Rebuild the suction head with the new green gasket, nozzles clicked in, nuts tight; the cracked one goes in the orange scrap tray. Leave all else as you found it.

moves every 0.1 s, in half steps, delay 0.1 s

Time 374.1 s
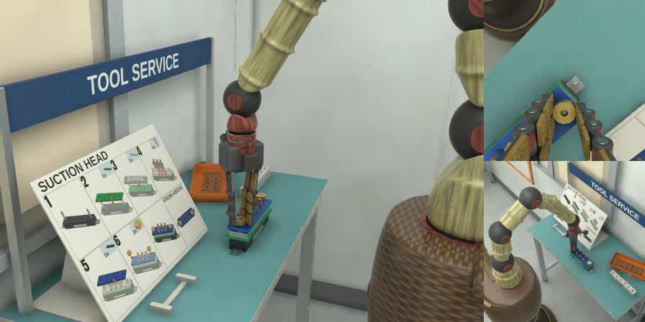C519 R497627515500600500412500452025e554474489

R502496501500512500500
R502496501500556500500
R502496501500598500500
R502496501500620500500
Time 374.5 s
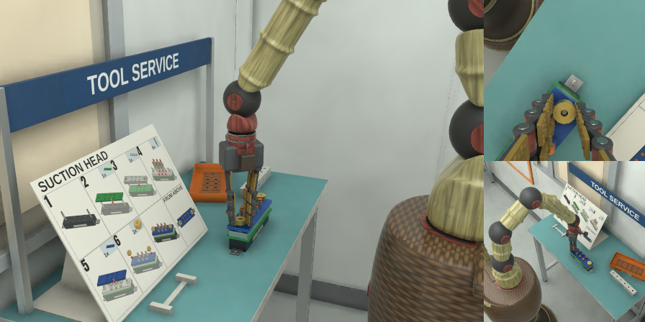C519 R497627515500600500403500476025e554474489

R501496503502624501500
R501496503502624501500
R501496503502624501500
R503496503500624500500
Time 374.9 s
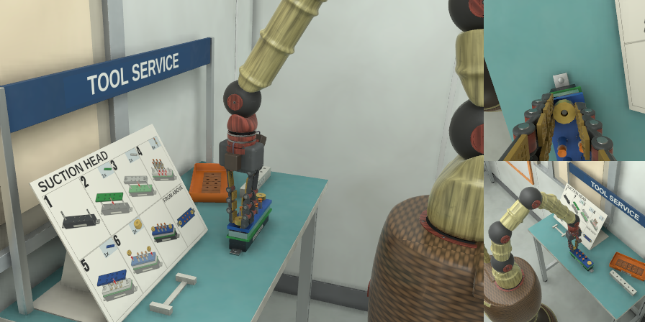C519 R497627515500600500420500559025e554474489

R503496503500624500500
R503496503500626500500
R503496503502626501500
R504496501502624501500
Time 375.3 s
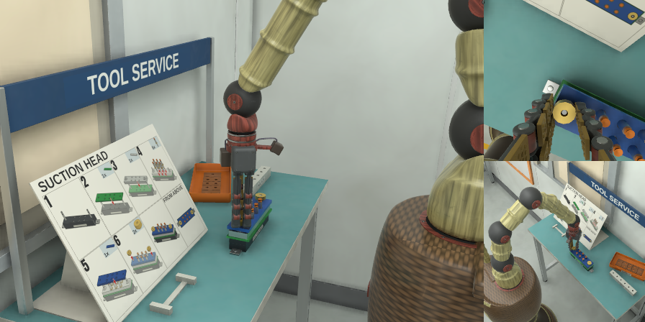C519 R497627515500600500496500600025e554474489

R504496501500624500500
R504496501500624500500
R506496502501624498500
R506496502501624498500
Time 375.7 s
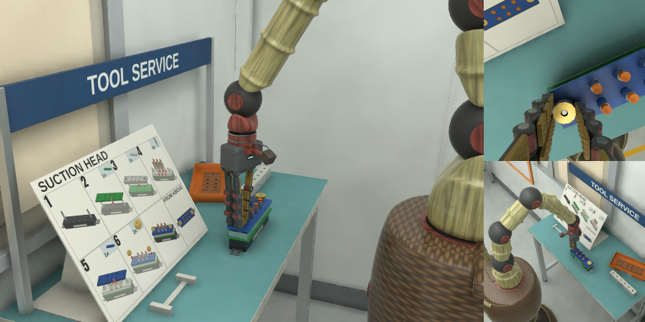C519 R497627515500600500575500566025e554474489

R506496502501624498500
R504496499503624499500
R504496499503626499500
R504496499501624498500
